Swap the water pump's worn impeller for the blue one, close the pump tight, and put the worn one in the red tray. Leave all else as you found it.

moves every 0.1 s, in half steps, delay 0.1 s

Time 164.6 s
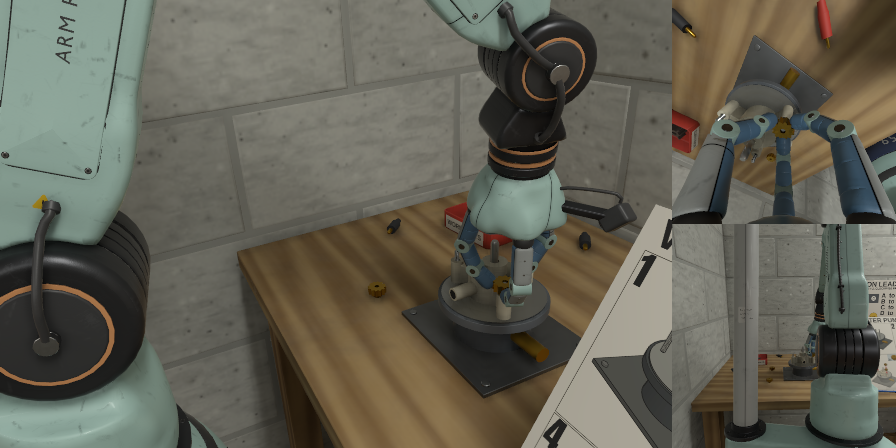C525 R540579372501598519410509457020t500482646i514509644m483509646e476461341

R497486501501454491500t500497500i502501500m497502500
R498482499501416484500t500497499i502502499m497502499
R499486497500398481500i501501499
R501494498500394481500
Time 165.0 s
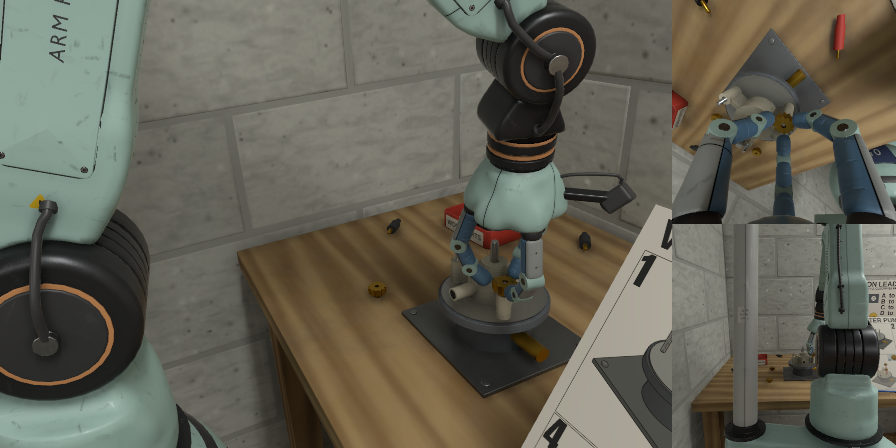C525 R540577372502598519429515431026t500479647i517510645m481510646e474460341

R502504501500394481500t500498500i501500501m499501501
R501508503499394478500i502501502
R499512502499394478500t500498500i503501502m499501501
R499514502500402481500
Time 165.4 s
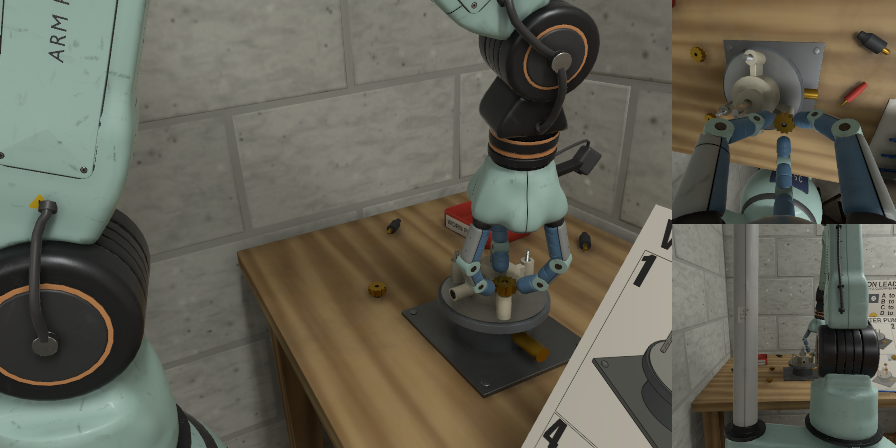C525 R540578372502598519512519403030t500476646i519511645m479512646e475461341

R501512503500440488500i502501501
R502506501500476496500
R500500500
hold
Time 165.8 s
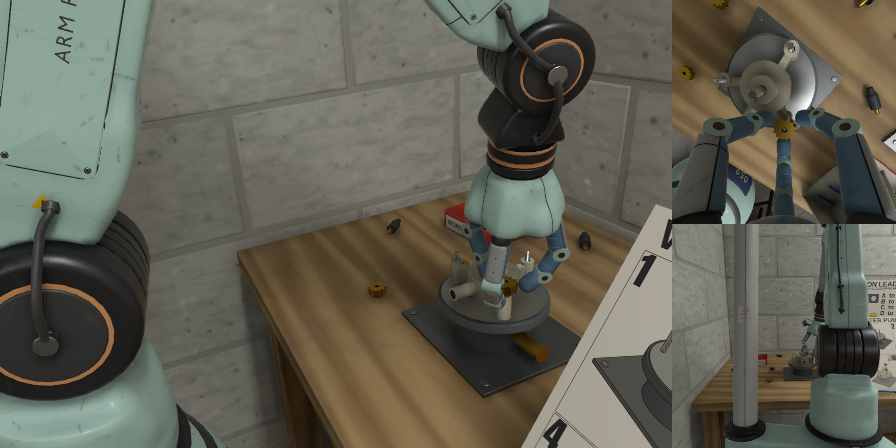C525 R540580372501598520548517414032t500476646i521512647m479512647e476461341

R500500500500502500500t500504500i496498500m504498500
hold
R500500500499504502500t500504500i495498500m504498500
R498500499499506502500t500504500i495497500m504498500
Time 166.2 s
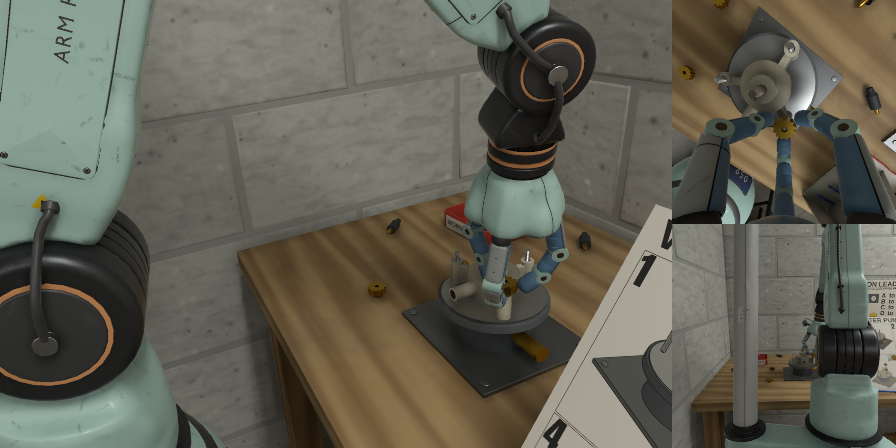C525 R540579372501598520547517413026t500479646i518510647m482510647e476461341

R500500500501510503500t500504501i499500500m501500500
R500500500500538507500t500502499i495497498m504497498
R500500500501570513500t500508496i486492493m513492493
R500500500499584516500t500514492i479489488m519488488
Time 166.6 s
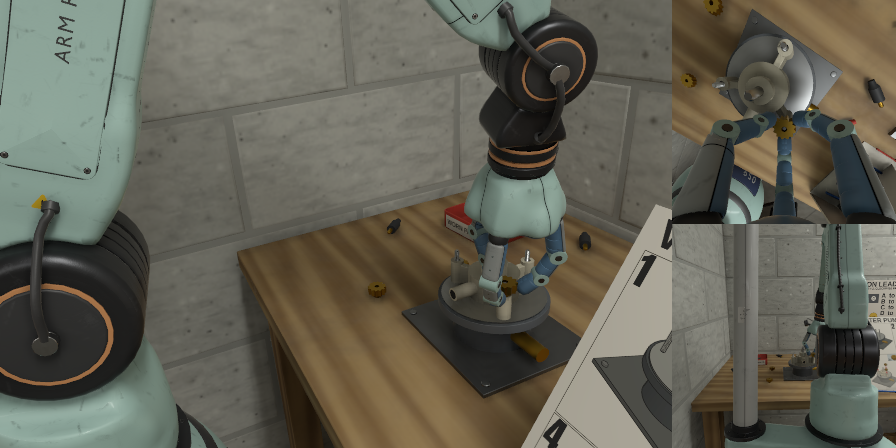C525 R540579372501598519534518408023t500481647i518509647m483510647e476461341

R500500500501586517500m518488489
R499500502501586517500i480492489
R498500499501588517500
R498500499501588517500m516488490
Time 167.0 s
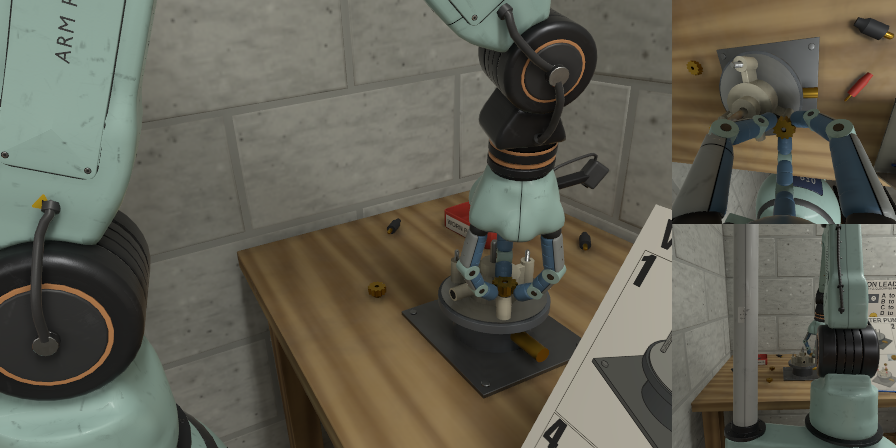C525 R540580372501598520471519406020t500482646i517507646m485510646e476461341

R499500502499582516500t500515492i477492487m518486488
R499500502500552512500t500518491i474492486m520484486
Rt500520489i471492483m521481484
Ri471494484
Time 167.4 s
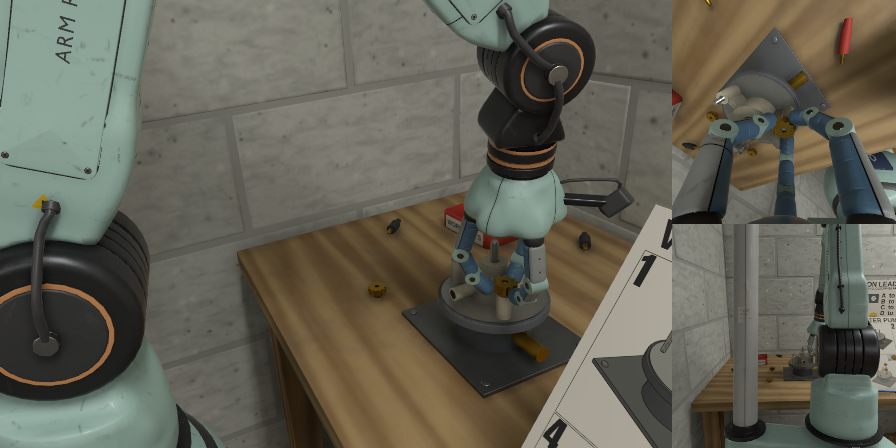C525 R540580372501598519425514435020t500482646i518504645m487512646e476461342

Ri472495485m520479484
R497498501500500500500t500515493i480493490m516483489
Rt500505498i492499497m506494497
Rt500499500i501501500m499501500
Rt500497500i502502500m497502500
Rt500496500i503503500m496502500
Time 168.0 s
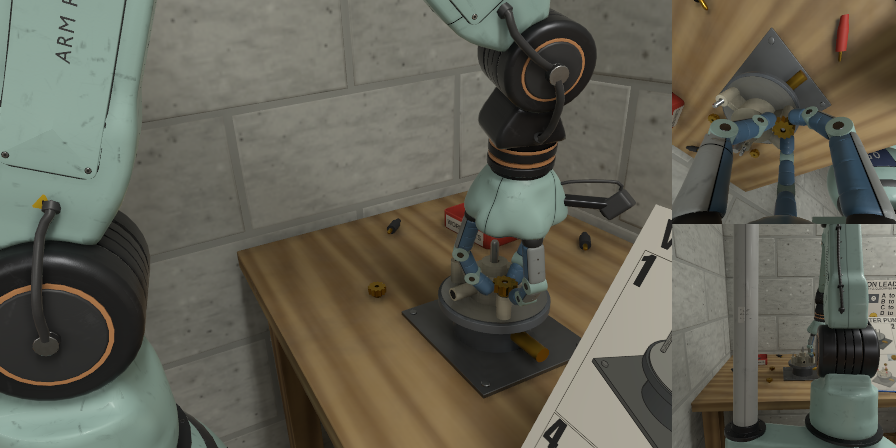C525 R540580372501598519424513437022t500481646i519504646m486513646e476461342

Rt500493500i504507500m492502500
Rt500495500i505508501m493500500
Ri502506501
hold
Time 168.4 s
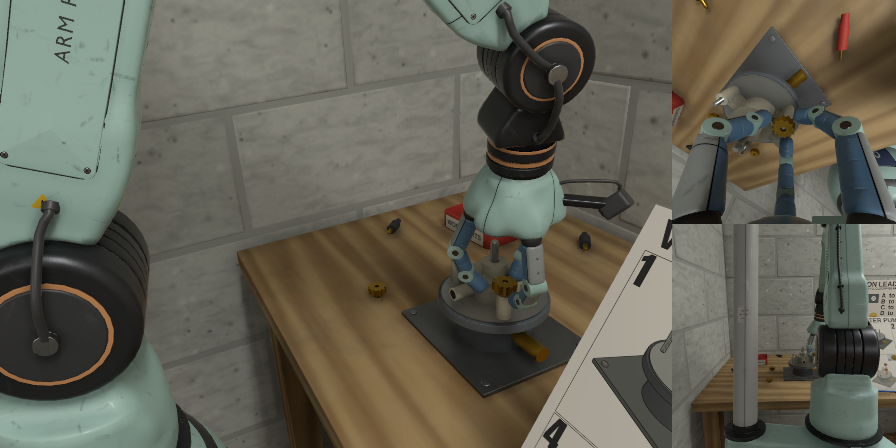C525 R539579372501598519424513436035t500474646i523510646m479515646e476461342

hold
R500492500
R500464500
R500438504499492497500
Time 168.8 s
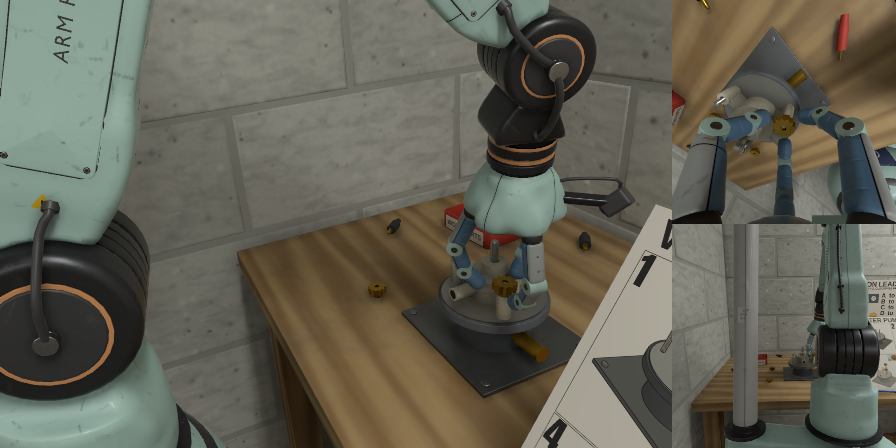C525 R540576372501598519424513436038t500474646i524513647m477514646e474460341

R499438528498458492500m499499500
R499452551494422487500
R500474564492400486500
R500492568493392484500
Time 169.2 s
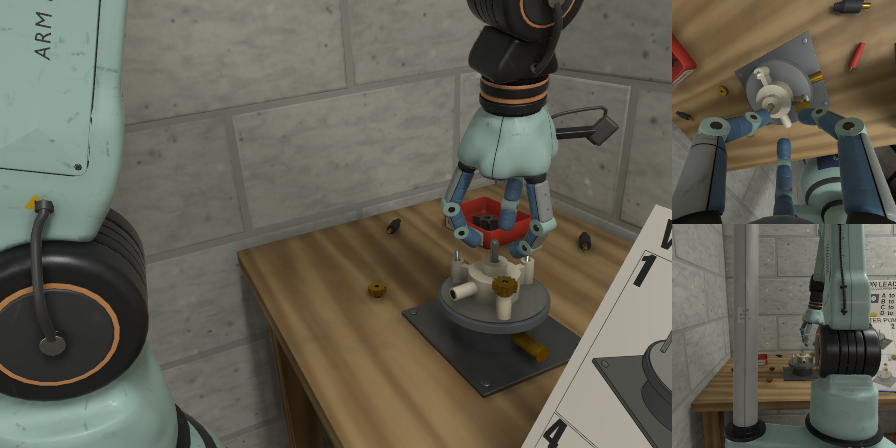C525 R539566380501599516456515412038t500474646i524513647m477513646e470459341

R500502568493392484500
R498502567492392486500
R495506568493392489500
R497512569494392491500
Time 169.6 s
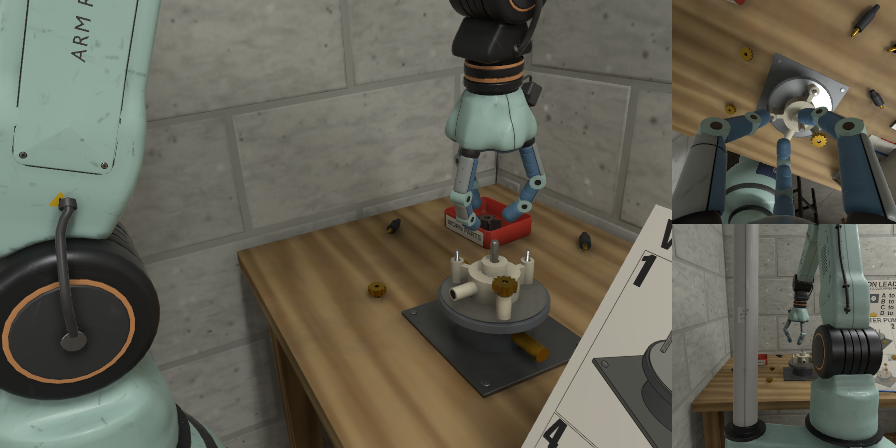C525 R539566394501599511536509407038t500474646i524513647m477513646e474461346

R500518568494392491500
R500526568494390491500
R498540567494390494500
R496554566493394496500
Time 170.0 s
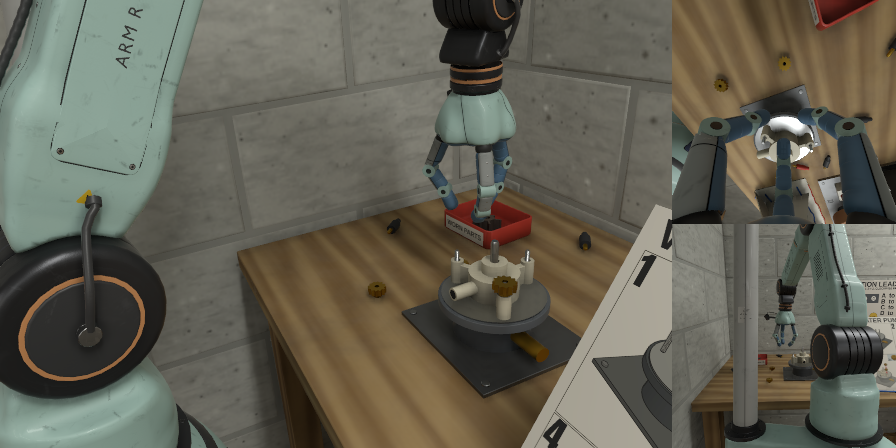C525 R539571409501600505593501463038t500474646i524513647m477513646e480465355

R498568560495404497500
R499574551496418500500
R500562538497438501500
R500544526498458499500
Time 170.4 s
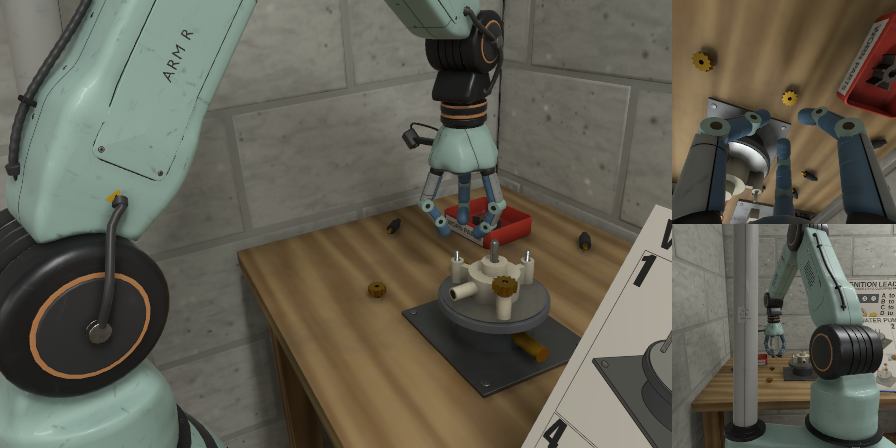C525 R538586421500600501596500530038t500474646i524513647m477513646e488473367

R499524513501478498500
hold
R498500499500500500500
hold
